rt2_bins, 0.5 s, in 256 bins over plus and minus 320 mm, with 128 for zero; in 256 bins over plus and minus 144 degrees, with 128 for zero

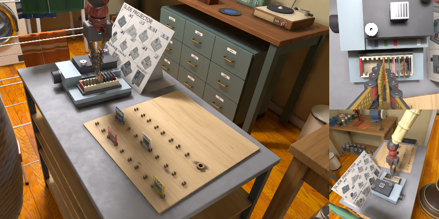R 524 389 144, 0 12 -99, 100 7 0, 2. Base. Camera 226 -590 671, 44 68 -58, 87 -48 10

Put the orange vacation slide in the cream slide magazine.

0 128 127 124 128 128 128 255 128 128 128
